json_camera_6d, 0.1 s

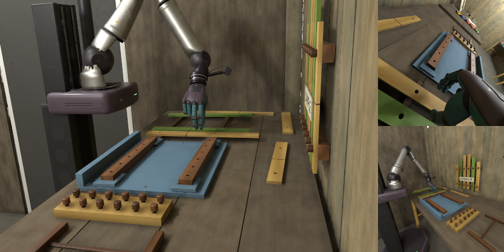R 41 -9 1208, 5 97 26, -24 26 -94, 44, tips 15 17 124, 23 77 126, 6 77 125, -10 40 66, -21 39 60. Base. Camera 362, -5 -96 -26
{"arm": {"position": [0.041, -0.009, 1.208], "rotation": [0.970, 0.010, -0.244, -0.239, 0.261, -0.935], "gripper": 0.044, "thumb": [0.015, 0.017, 0.124], "index": [0.023, 0.077, 0.126], "middle": [0.006, 0.077, 0.125], "ring": [-0.010, 0.040, 0.066], "little": [-0.021, 0.039, 0.060]}, "base": [0.000, 0.000, 0.000]}

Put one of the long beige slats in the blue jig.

{"arm": {"position": [0.041, -0.001, 1.211], "rotation": [0.970, 0.011, -0.244, -0.238, 0.261, -0.935], "gripper": 0.044, "thumb": [0.015, 0.017, 0.124], "index": [0.023, 0.077, 0.125], "middle": [0.006, 0.077, 0.126], "ring": [-0.010, 0.040, 0.067], "little": [-0.021, 0.039, 0.060]}, "base": [0.000, 0.000, 0.000]}
